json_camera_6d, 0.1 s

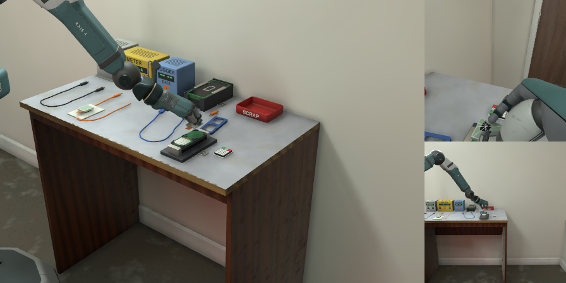R -53 -60 1513, 39 46 80, 79 29 -55, 8, tips 15 30 124, 16 62 126, 7 44 66. Base. Camera 1538, 0 -88 -47
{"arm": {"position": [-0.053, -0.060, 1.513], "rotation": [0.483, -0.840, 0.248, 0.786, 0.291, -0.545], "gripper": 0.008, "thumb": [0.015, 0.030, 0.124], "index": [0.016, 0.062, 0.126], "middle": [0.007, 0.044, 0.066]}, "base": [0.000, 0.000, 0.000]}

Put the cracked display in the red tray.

{"arm": {"position": [-0.053, -0.060, 1.514], "rotation": [0.483, -0.840, 0.248, 0.786, 0.291, -0.545], "gripper": 0.000, "thumb": [0.016, 0.034, 0.123], "index": [0.016, 0.057, 0.125], "middle": [0.007, 0.044, 0.066]}, "base": [0.005, 0.000, 0.004]}
